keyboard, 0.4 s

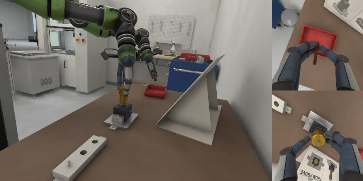R -27 172 554, 0 100 1, -26 -1 97, 40, tips 0 -29 146, 12 28 146, -12 28 147. L 120 189 912, 42 91 -2, -4 0 -100, 6, tips 0 12 145, 12 -10 146, -12 -11 146. Base. Camera 296, 3 30 95, 100 -8 0

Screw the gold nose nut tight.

R> d1 w1 q43 x3 thumb 0 3 0 index 0 -2 0 middle 0 -2 0 L> x6
